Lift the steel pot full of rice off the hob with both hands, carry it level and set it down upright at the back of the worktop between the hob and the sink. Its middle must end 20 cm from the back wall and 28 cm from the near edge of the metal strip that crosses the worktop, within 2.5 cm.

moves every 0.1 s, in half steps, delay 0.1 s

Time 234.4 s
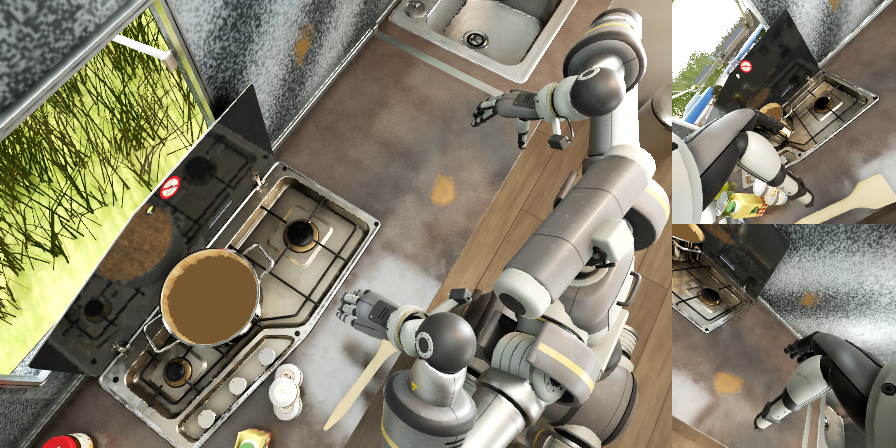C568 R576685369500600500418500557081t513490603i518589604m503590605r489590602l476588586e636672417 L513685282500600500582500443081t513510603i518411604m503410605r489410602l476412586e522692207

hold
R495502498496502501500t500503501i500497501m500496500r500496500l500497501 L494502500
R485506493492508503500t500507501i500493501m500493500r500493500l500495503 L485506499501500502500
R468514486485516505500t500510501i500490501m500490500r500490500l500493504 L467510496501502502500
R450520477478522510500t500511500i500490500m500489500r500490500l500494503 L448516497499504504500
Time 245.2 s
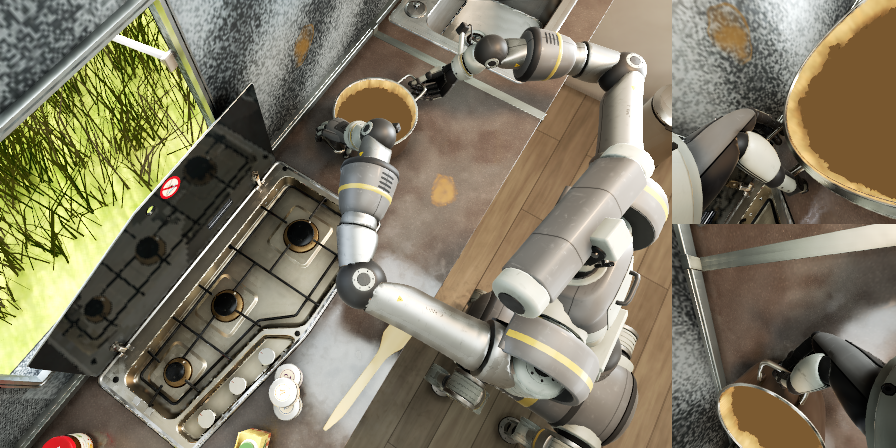C568 R546732437403518487515596524000t513541602i518544606m504536602r490538603l476542592e662708422 L496735396478598501564515425058t512499605i518424605m504432605r489429602l477429592e508701299

hold
R500500500
Lt501463497m500513498
Rt507525485i497475486l501497499 Lt501465498i499522500r502508499
R502502499t503513494i498486495m500498499l501498499 L497504499t500483501i500511501m500506500r501504500
Rt500501500i500501500m500501500l500501500 L499502498t499500500i500501500m500501500r500500501
R503502501t499500500r500501500 Lt499500500i500501500m500500499r500499500l500499500
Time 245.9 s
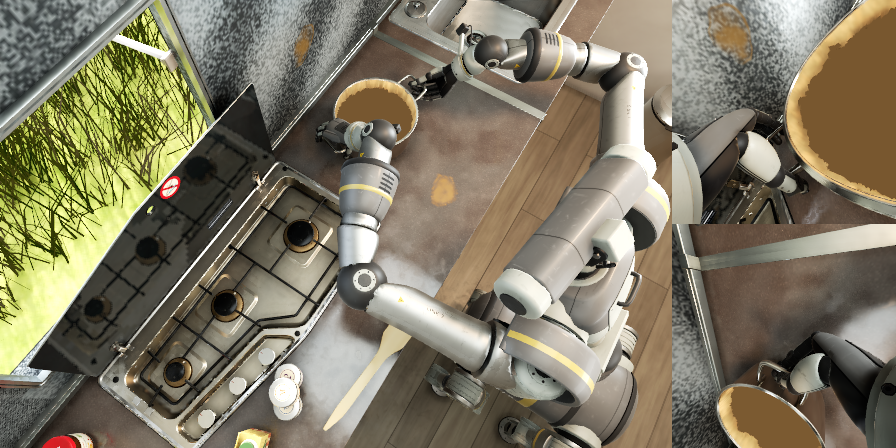C568 R546732436403518487515596524000t513540603i520544606m504536602r490538603l477542592e662708422 L496736396478598501564515425062t512501605i518422605m504431605r489428602l477429592e508701298

Rt499500499i498501500m500502500 Lt500499500i500501500m500500499
Rt500500499i499500500r500502500l499501500 L500500500t500498501i500501500m500499500r500499500l500498500
Rt500499499i499501499m500502500r500503500l500502500 Lt500499501i500500501r500499500
R505500502t499494500i500504499m500507501r500506500l501504499 L502494499t500502500i499496500m500494500r500494500l500497500
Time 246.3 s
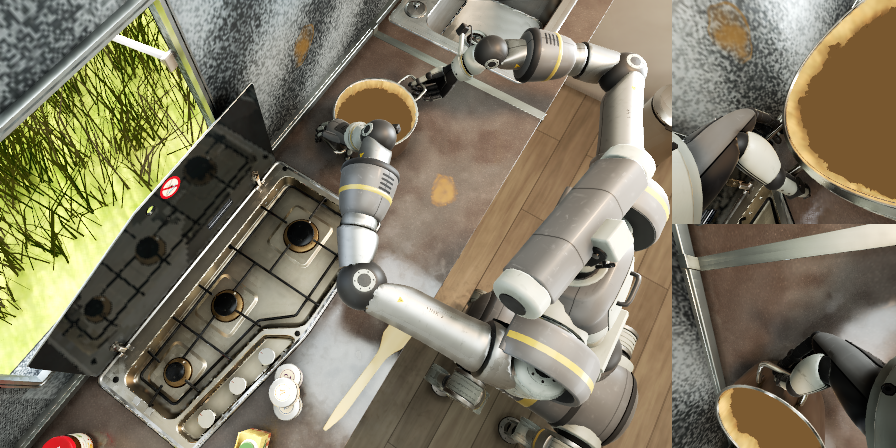C568 R546732437403519487515596524000t513538602i518546606m504537602r490540602l476543592e662708422 L496736396478598501564515425067t512504604i518421604m504429605r489426602l477428592e508702299

R512498504t499486502i500508500m499514503r500512500l500509500 L503488501t500505499i499493500m500486500r500487499l500492498
R524492509t499480502i500510500m500517503r500514500l500510500 L506474500t500506498i499491498m500478499r500483499l500489496
R536486511501500502500t499479501i499511500m500514502r500515500l499511501 L510456499t501505498i500493499m500486500r500489500l500488494
R545480514t500486501i499510500m500514501r500509500l500512500 L513446494t501502500i500497500m500495500r500496500l500493496
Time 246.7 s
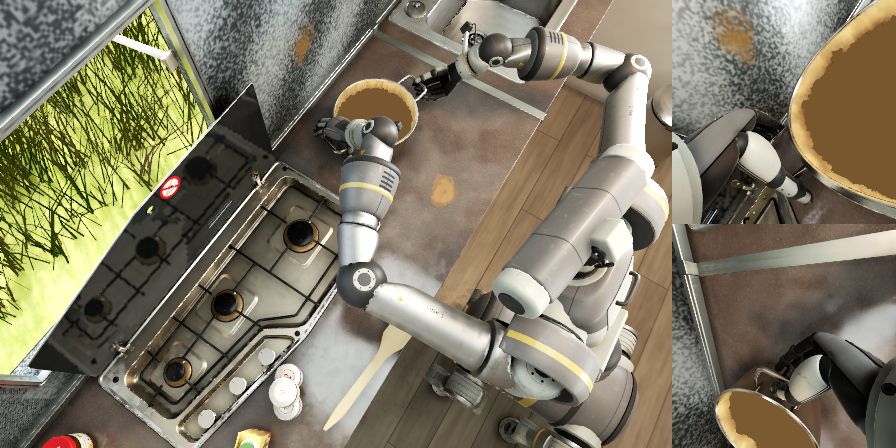C568 R551731438403518487515596524023t512520604i518556606m504553605r490555602l477555592e666708421 L497730395478598501564515425081t512510603i517410603m504409605r489409602l477416588e508699299

R550474517t500490501i500511500m500513501r500510500l500511500 L515442488l500496498e504464492
R550464517t501492500i500511499m500513500r500511500l500512500 L515440482i500502501
R549456515r500510500l500510500 L513440476
R539460514t500498500i500504500 L511454477
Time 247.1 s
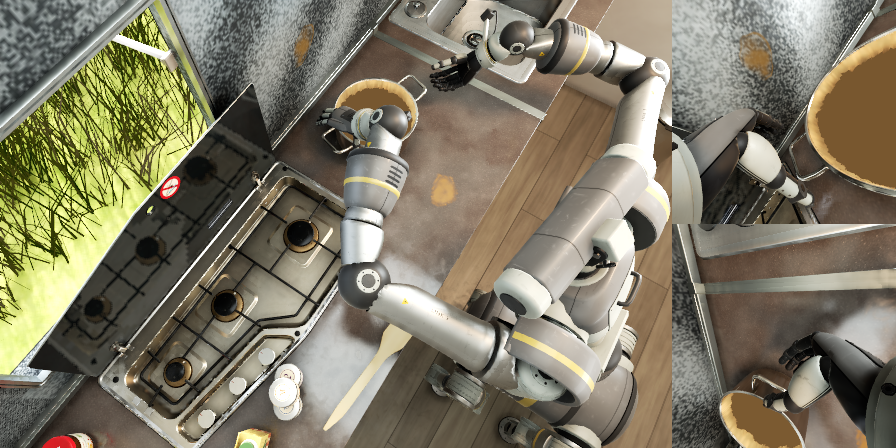C568 R562724442402518487515596524048t513508604i518569605m503569605r489568603l477570592e675707417 L500717392478598501564515425081t513511603i517411604m504410605r489409602l477413586e508692296

R525470511 L507468483
R515480506l500501500 L503484490
L501492496
hold
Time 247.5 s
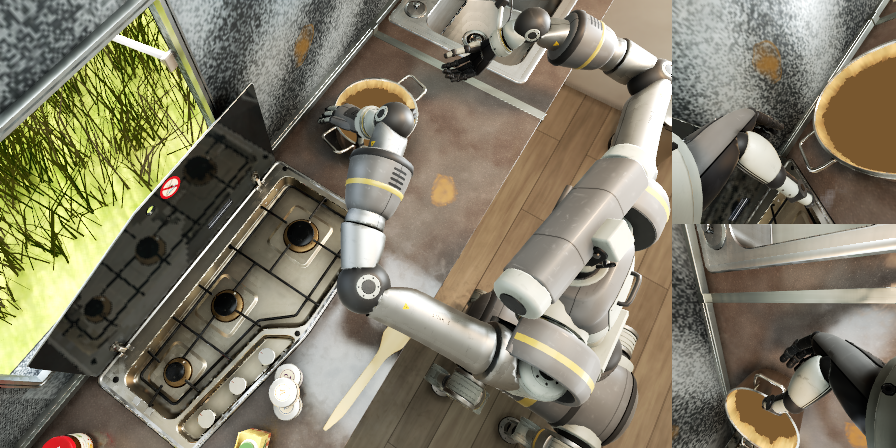C568 R566719444403518487515596524050t513508605i518571606m503570605r489571602l477573592e677707416 L501713389478598501564515425081t513511603i517411604m504410605r489409602l477412586e508690295

L500500500
hold
hold
hold
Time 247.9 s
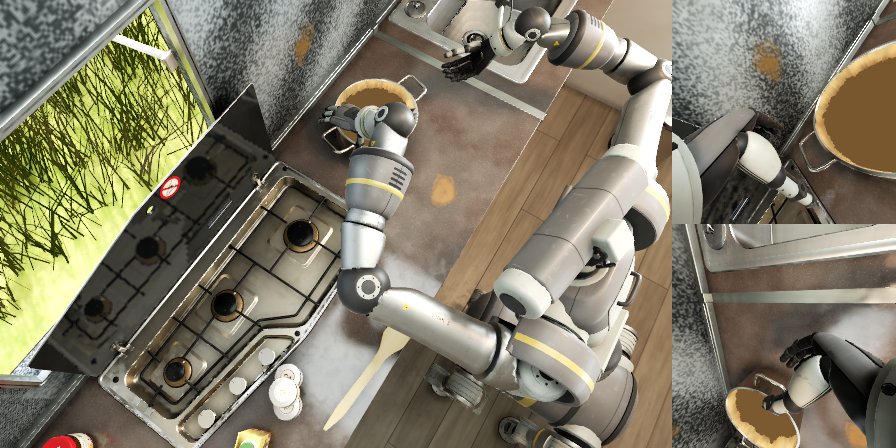C568 R566719443403518487515596524050t512508605i518571606m503570605r489571602l477573592e677707416 L501713389478598501564515425081t513511603i517411604m504410605r489409602l477412586e508690295

hold
hold
hold
hold
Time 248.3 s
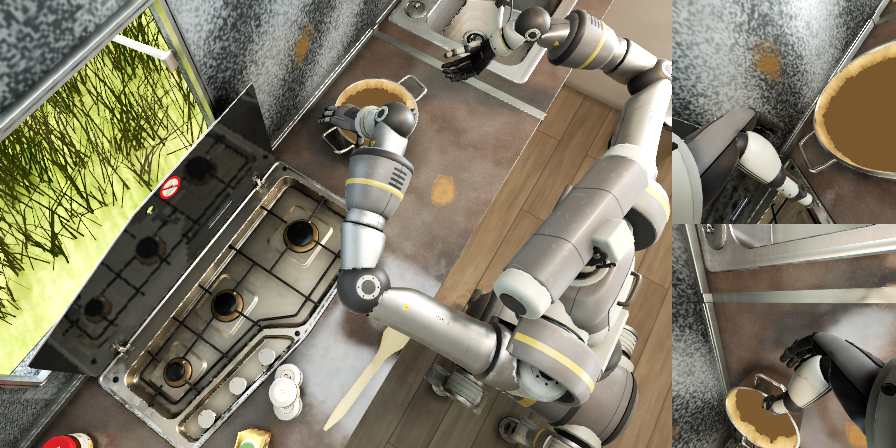C568 R566719443403518487515596524050t512508605i518571606m503570605r489571602l477573592e677707416 L501713389478598501564515425081t513511603i517411604m504410605r489409602l477412586e508690295

done
